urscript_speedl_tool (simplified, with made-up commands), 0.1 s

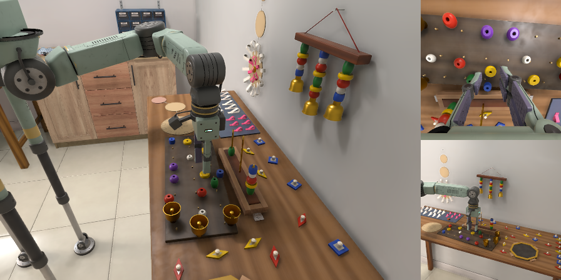R -9 409 526, 0 100 0, -21 0 98, 36. Base. Camera 468, 1 54 84, 100 -1 0

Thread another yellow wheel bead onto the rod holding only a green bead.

speedl(in_tool([0.001, 0.002, 0.082, 0.00, 0.00, 0.00]), a=5)
rq_move(178)
set_base([0.000, 0.000, 0.00])
